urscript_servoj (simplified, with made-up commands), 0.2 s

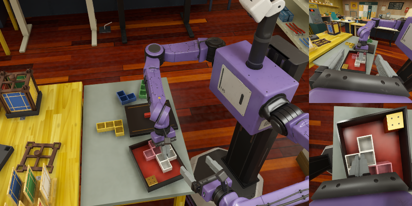R joints 91 22 83 96 74 75 -37, 473 52 38, 1 34 -94, 100 -3 0, 4. L joints 161 66 6 101 39 -85 93, 472 262 254, 7 -98 -19, -99 -4 -12, 94. Torso joints 681. Base. Camera 818 673 1090, -30 -63 -72, -90 43 0
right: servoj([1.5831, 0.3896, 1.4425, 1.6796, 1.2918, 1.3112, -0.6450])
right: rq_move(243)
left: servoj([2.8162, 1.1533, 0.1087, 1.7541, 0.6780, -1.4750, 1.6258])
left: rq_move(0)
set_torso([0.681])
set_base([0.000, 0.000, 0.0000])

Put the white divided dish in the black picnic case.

right: servoj([1.5769, 0.3904, 1.4389, 1.6803, 1.2876, 1.3040, -0.6417])
right: rq_move(255)
left: servoj([2.8175, 1.1538, 0.1077, 1.7551, 0.6774, -1.4745, 1.6257])
set_base([0.000, 0.000, -0.0004])
